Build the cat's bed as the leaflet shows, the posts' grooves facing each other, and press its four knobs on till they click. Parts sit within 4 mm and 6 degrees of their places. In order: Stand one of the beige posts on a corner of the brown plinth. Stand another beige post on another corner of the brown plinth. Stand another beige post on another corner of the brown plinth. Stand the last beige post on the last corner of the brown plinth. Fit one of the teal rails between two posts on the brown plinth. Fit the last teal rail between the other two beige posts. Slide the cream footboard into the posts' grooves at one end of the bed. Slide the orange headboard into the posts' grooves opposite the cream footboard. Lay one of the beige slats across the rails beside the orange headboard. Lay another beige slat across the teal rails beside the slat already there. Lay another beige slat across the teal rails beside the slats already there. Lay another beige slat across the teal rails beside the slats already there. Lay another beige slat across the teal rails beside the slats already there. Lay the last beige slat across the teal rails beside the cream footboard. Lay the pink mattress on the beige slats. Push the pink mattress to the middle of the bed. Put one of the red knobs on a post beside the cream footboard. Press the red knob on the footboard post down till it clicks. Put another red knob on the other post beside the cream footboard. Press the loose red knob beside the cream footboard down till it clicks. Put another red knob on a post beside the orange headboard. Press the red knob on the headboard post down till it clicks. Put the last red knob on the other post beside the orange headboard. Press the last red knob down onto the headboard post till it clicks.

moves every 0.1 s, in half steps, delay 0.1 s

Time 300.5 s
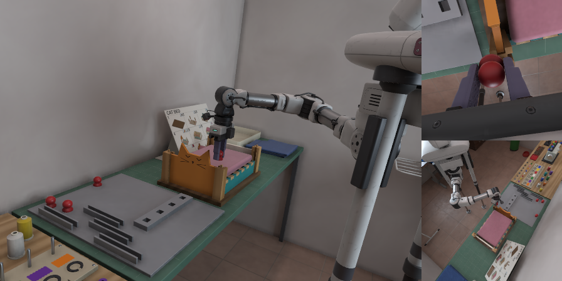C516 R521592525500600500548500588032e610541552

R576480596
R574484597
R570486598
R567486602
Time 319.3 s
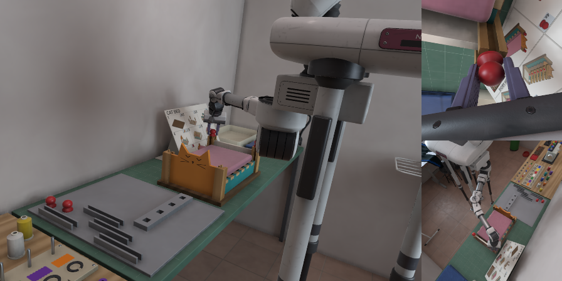C516 R512601638500592538400501499032e561549539

hold
hold
hold
hold
R499490498
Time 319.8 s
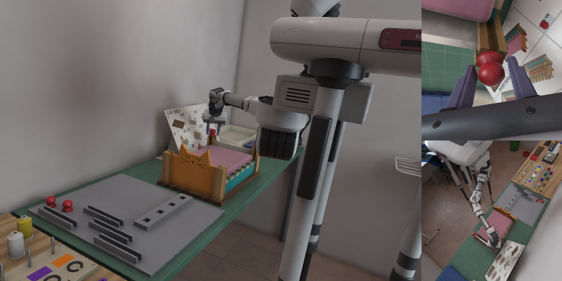C516 R512601638500592538400501499042e561549539

R499474494
R500464489
R500464485
R501474487
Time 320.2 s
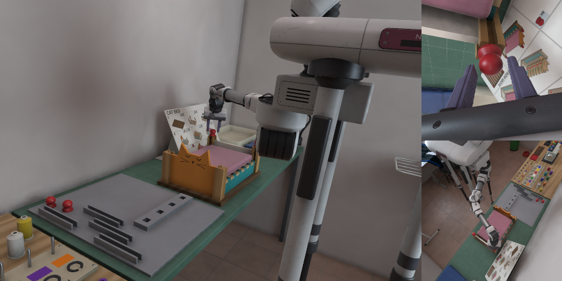C516 R512594635500592538400501499042e564545539

hold
R500498500
R498500501498500501460
R500500500500500500460
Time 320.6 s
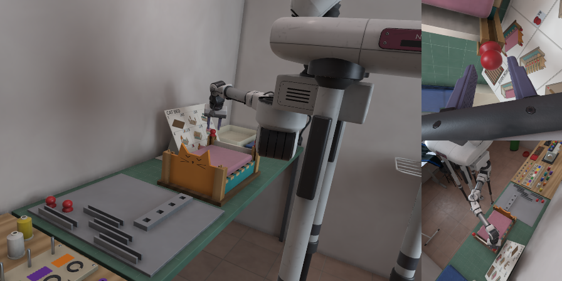C516 R512592635500593538400500499042e564544539

R500500500500500500460
hold
R500500500500500500468
hold
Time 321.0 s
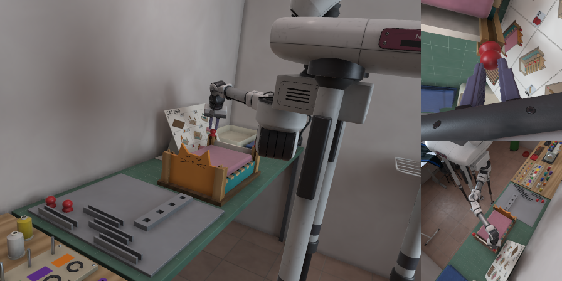C516 R512592635500593538400500499000e564544539

hold
hold
R500502500
R500508500
R500512500
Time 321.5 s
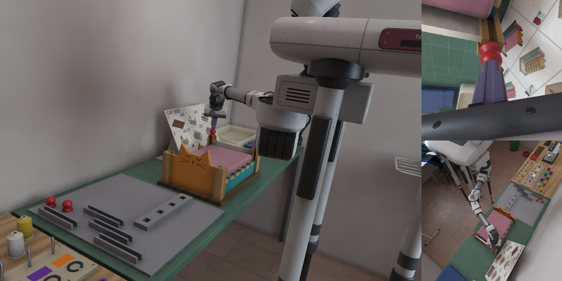C516 R512593635500592538400500499000e564545539

R500516500
R500524500
R500530500
R500536500
